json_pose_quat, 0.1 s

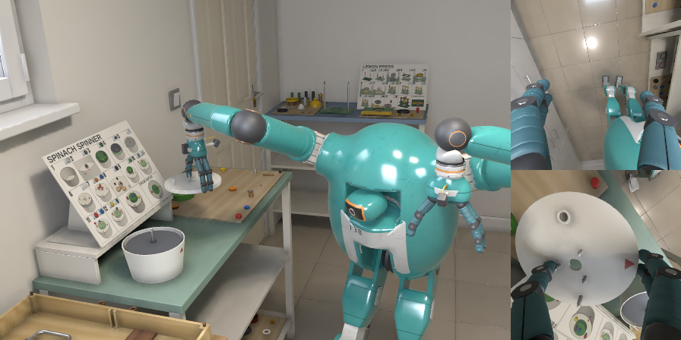R 238 -560 189, -3 -7 -100, 44 90 -8, 119, tips 0 -69 146, 12 68 147, -12 68 147. L 391 260 234, 0 0 -100, 0 -100 0, 126, tips 0 75 145, 12 -74 147, -12 -74 147. Base. Camera 1474 486 775, -79 -52 -33, -54 84 -5
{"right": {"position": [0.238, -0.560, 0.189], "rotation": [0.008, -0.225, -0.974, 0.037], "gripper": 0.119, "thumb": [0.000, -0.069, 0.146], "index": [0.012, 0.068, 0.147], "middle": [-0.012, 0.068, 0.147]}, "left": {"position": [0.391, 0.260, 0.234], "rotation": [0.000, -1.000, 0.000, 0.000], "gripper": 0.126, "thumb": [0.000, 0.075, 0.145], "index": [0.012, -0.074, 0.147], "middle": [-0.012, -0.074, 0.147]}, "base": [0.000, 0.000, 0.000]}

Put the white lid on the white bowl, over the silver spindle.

{"right": {"position": [0.292, -0.545, 0.189], "rotation": [0.005, -0.152, -0.988, 0.038], "gripper": 0.105, "thumb": [0.000, -0.063, 0.148], "index": [0.012, 0.063, 0.148], "middle": [-0.012, 0.062, 0.149]}, "left": {"position": [0.390, 0.260, 0.234]}}
